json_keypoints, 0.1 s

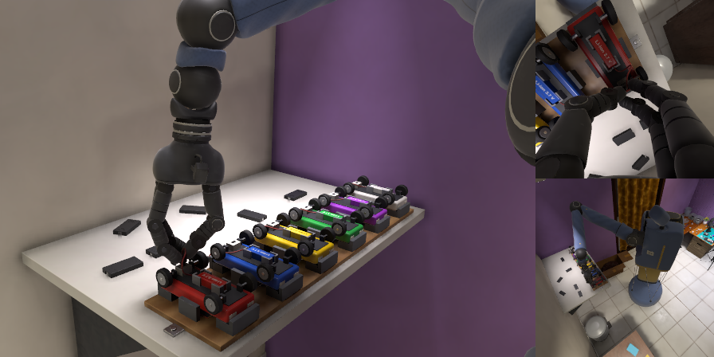R 465 -571 890, 8 12 -99, 96 27 11, 0, tips 0 -9 175, 15 14 179, -15 0 174. Base. Camera 356 109 1231, -4 -95 -31, -100 3 3
{"arm": {"points": [455.3, -584.8, 1008.4, 455.3, -573.7, 888.5, 474.5, -568.3, 890.7], "thumb": [0.0, -9.1, 175.3], "index": [15.2, 14.3, 178.6], "middle": [-15.2, 0.4, 174.0]}, "base": [0.0, 0.0, 0.000]}

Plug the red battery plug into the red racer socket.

{"arm": {"points": [458.6, -587.7, 1006.7, 458.7, -576.8, 886.7, 477.9, -571.4, 888.9], "thumb": [0.0, 7.9, 166.8], "index": [15.2, -8.2, 168.7], "middle": [-15.2, -5.2, 170.9]}, "base": [-0.1, -0.1, 0.000]}
